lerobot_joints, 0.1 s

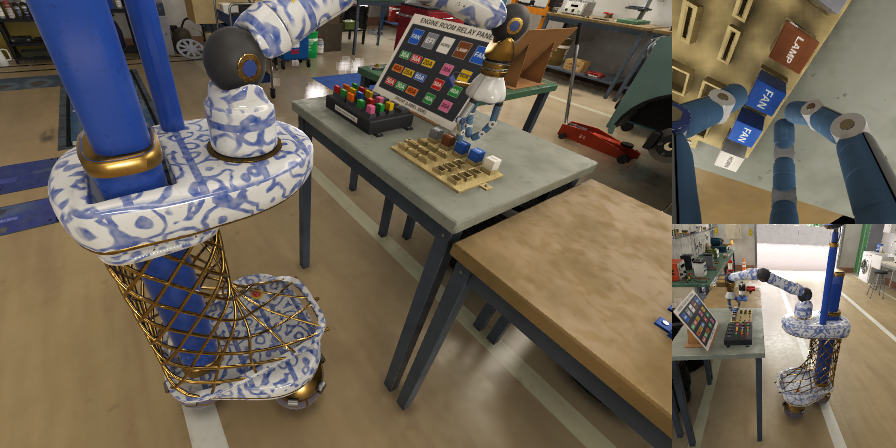R joints -11 61 -54 68 47 74 -41, 620 -156 918, -1 0 -100, 100 1 -1, 24, tips 0 -41 147, 9 5 147, -9 5 147. Torso joints 533. Base. Camera -129 -655 1254, 44 64 -63, 85 -52 7
{"j1.pos": -11.1, "j2.pos": 60.7, "j3.pos": -54.3, "j4.pos": 67.9, "j5.pos": 47.5, "j6.pos": 73.8, "j7.pos": -41.2, "grip.pos": 17, "thumb_x.pos": 0.0, "thumb_y.pos": -41.0, "thumb_z.pos": 147.0, "index_x.pos": 8.6, "index_y.pos": 4.5, "index_z.pos": 146.8, "middle_x.pos": -8.6, "middle_y.pos": 5.2, "middle_z.pos": 147.2, "t1.pos": 532.7, "forward.pos": 0.0, "left.pos": 0.0, "turn_left.pos": 0.0}

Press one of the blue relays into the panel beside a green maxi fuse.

{"j1.pos": -11.2, "j2.pos": 61.6, "j3.pos": -53.5, "j4.pos": 69.1, "j5.pos": 48.1, "j6.pos": 71.5, "j7.pos": -41.7, "grip.pos": 17, "thumb_x.pos": 0.0, "thumb_y.pos": -41.2, "thumb_z.pos": 147.0, "index_x.pos": 7.9, "index_y.pos": 4.9, "index_z.pos": 146.7, "middle_x.pos": -8.0, "middle_y.pos": 5.0, "middle_z.pos": 147.1, "t1.pos": 532.8, "forward.pos": 0.1, "left.pos": 0.0, "turn_left.pos": 0.0}
